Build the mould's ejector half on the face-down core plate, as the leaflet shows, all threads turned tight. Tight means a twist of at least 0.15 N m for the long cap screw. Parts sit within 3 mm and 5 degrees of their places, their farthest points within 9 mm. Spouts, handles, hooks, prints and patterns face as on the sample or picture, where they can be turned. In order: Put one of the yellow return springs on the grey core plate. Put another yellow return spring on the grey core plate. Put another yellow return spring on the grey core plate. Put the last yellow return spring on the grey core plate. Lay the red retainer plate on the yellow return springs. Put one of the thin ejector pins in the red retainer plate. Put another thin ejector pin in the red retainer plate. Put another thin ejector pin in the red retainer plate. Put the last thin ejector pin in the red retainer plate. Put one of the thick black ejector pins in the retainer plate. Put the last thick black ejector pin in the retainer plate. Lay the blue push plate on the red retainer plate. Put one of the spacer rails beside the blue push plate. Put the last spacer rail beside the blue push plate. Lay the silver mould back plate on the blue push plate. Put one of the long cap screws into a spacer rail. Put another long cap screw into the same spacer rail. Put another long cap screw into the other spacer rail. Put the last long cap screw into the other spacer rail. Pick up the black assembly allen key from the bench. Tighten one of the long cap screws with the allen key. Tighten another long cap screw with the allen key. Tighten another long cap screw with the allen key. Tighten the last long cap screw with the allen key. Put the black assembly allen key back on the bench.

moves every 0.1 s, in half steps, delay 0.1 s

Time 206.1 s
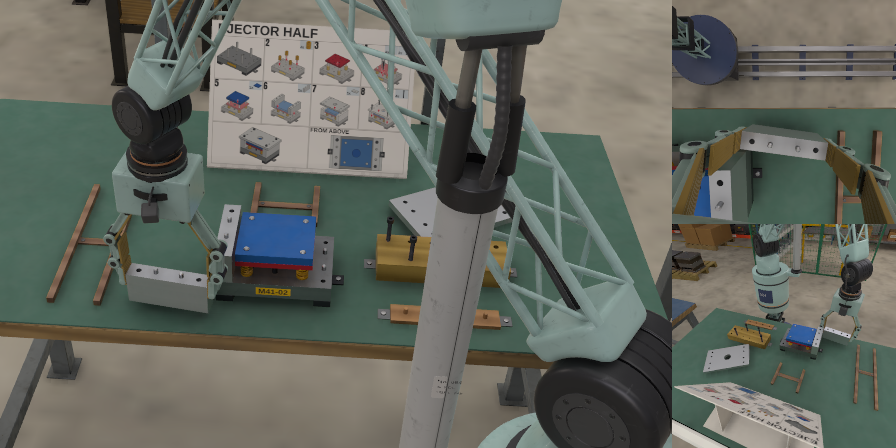C539 R445747520500600500402500521140e498565478

R501420502501534502500
R505410502498538501500
R514410504498538501500
R528416509500540500500
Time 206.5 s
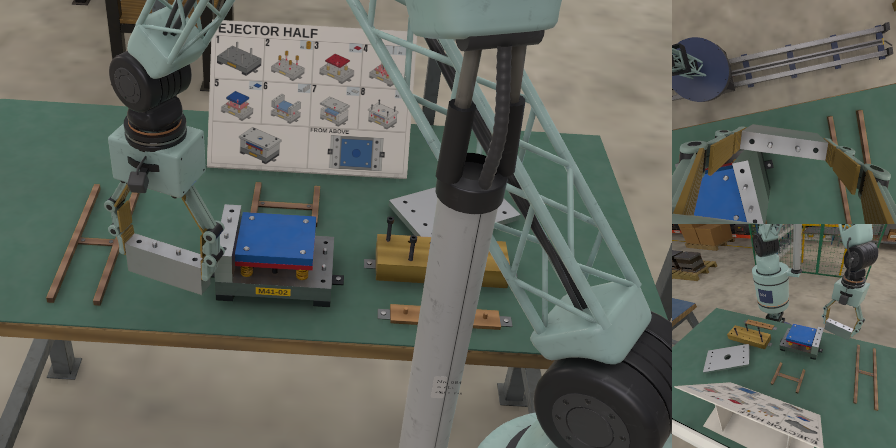C539 R446731521500600500410500544140e507555473

R542424513499540498500
R558436518499540498500
R568452523499540498500
R578470525500540500500
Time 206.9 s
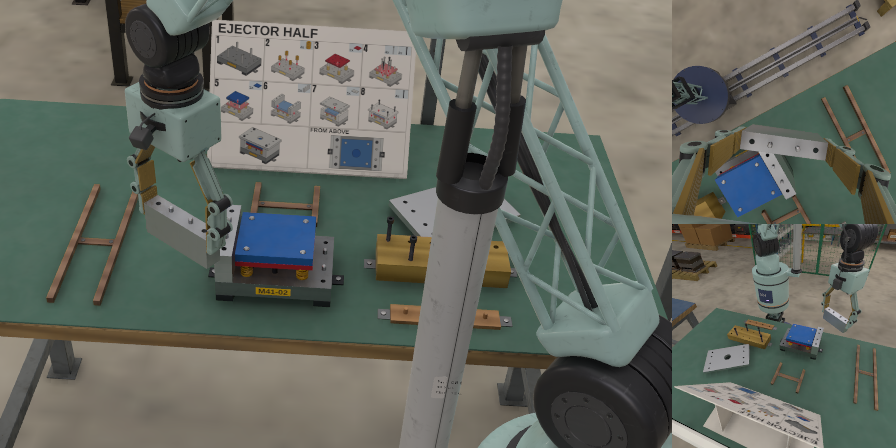C539 R455717523500600500427500568139e519547470

R584482526499540498500
R586488527501540497500
R586492527500540496500
R584492526501540497500
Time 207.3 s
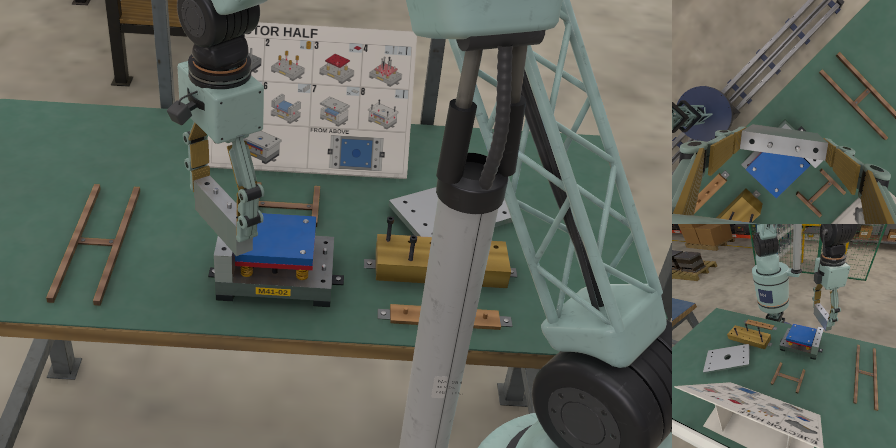C539 R472714529499600500449500586139e529542471

R585492528501540497500
R586494527500540496500
R584498526500540496500
R581504525501538497500
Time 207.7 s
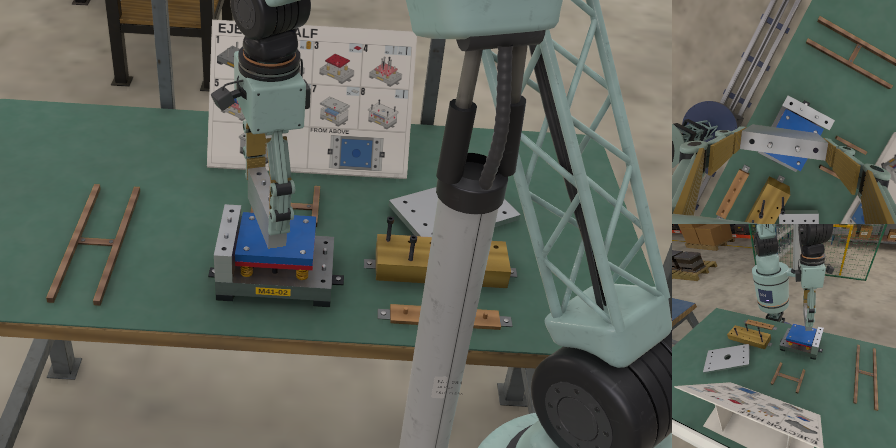C539 R490714534499600500477500597140e539540474

R575512522501536497500
R561520518501530497500
R546530516500522496500
R537546513501510497500
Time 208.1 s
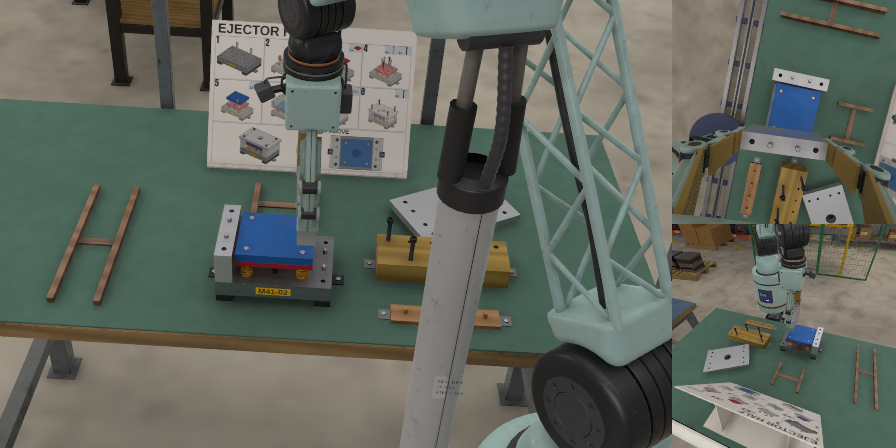C539 R504717539499600500501500600140e544540478

R535560513
R526566509
R514560504
R504542500
